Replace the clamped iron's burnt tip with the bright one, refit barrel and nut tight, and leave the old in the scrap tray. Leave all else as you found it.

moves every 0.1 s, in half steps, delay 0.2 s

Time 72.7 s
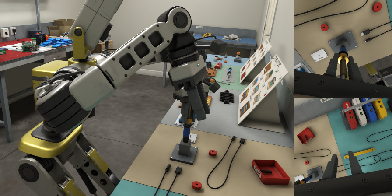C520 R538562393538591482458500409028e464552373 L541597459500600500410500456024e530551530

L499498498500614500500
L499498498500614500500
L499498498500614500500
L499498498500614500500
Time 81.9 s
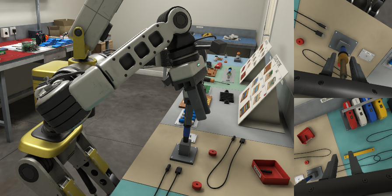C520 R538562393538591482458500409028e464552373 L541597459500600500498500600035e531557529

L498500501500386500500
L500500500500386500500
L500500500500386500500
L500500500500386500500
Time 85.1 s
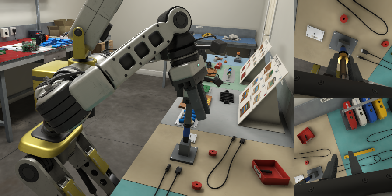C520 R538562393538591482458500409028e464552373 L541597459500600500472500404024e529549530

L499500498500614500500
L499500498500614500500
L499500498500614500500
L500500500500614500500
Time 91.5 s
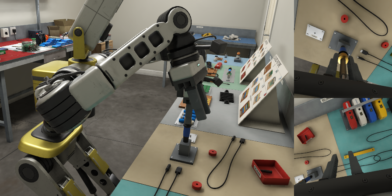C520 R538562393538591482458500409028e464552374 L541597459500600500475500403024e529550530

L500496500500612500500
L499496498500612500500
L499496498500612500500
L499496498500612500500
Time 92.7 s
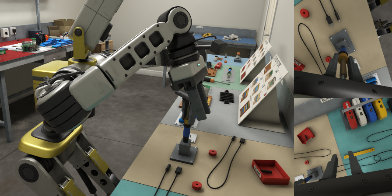C520 R538562393538591482458500409028e464552373 L541597459500600500457500590024e530556529

L500496500500578500500
L500496500500560500500
L500498500500546500500
L497498500500538500500
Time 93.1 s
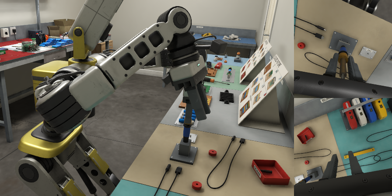C520 R538562393538591482458500409028e464552373 L541596459500600500525500597024e531557529

L497498500500530500500
L498498501500518500500
L500498500
hold
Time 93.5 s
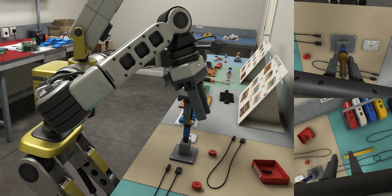C520 R538562393538591482458500409028e464552373 L541596459500600500550500587024e531557529

hold
L500498500500502500526
hold
hold
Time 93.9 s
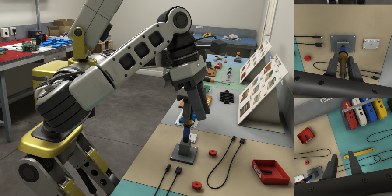C520 R538562393538591482458500409028e464552374 L541596459500600500552500585026e531557529

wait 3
L500498500
L500492500
L500476500e494476500
L500454500e487454497
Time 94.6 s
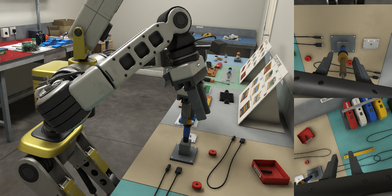C520 R538562393538591482458500409028e464552373 L541595459500600500553500585050e531557529

L500434500e481438493
L500418500e474434491
L500414500e471438488
L500418500e467442486
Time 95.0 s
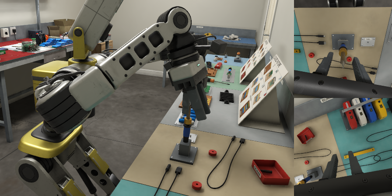C520 R538562393538591482458500409028e464552374 L541585459500600500553500585050e528549528

Re494494500 L500434506497500497500
L503454516494500492500
L507472530488500486500
L513482544483500480500
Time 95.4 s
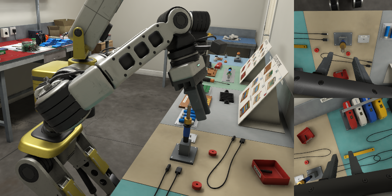C520 R538562393538591482458500409028e464552374 L541569460501600499553500585050e522537526

L514486554479500475500
L513486559478500474500
L512486558479500475500
L511488551482500476500
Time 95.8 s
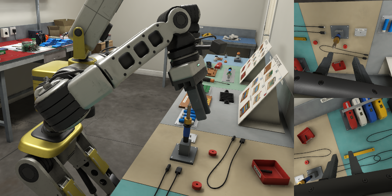C520 R538562393538591482458500409028e463551374 L543565469517598486553503585050e525534542

L509490539486500480500
L505494525491500489500
L502498512
L501500502499500498500
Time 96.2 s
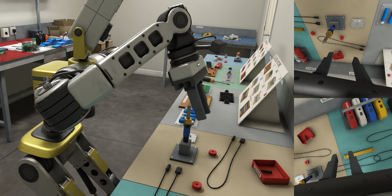C520 R538562393538591482458500409028e463551374 L546562479532591474554505584050e524535560

hold
hold
L500500500
hold
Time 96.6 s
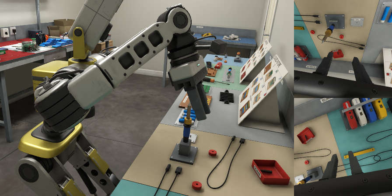C520 R538562393538591482458500409028e463551373 L546562480533590473554505584050e524536563

hold
hold
hold
hold
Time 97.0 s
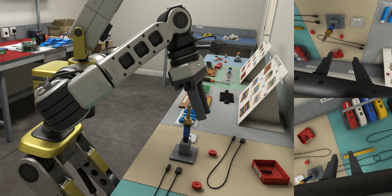C520 R538562393538591482458500409028e463551374 L546562480533591473554505584050e524536563

hold
hold
hold
hold
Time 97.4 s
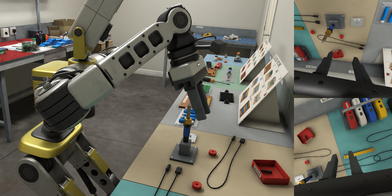C520 R538562393538591482458500409028e463551374 L546562480533591473554505584050e524536563

done
